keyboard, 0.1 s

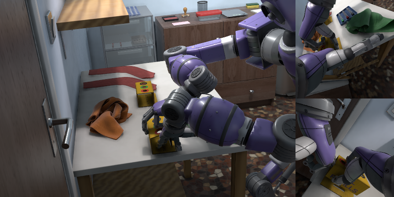R -8 601 1000, -24 97 -3, -96 -24 -12, 39, tips 33 9 124, 20 35 71, 4 91 126, -12 95 121. L 40 641 897, 6 97 -24, 27 -25 -93, 66, tips 123 -19 41, 21 -42 64, 4 -159 94, -18 -146 96. Base. Camera 1432, -4 43 90, 100 8 0

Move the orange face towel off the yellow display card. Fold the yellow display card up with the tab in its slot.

R> f1 j1 x15 thumb 1 0 0 ring -1 -1 0 L> f1 x15 middle 1 0 0
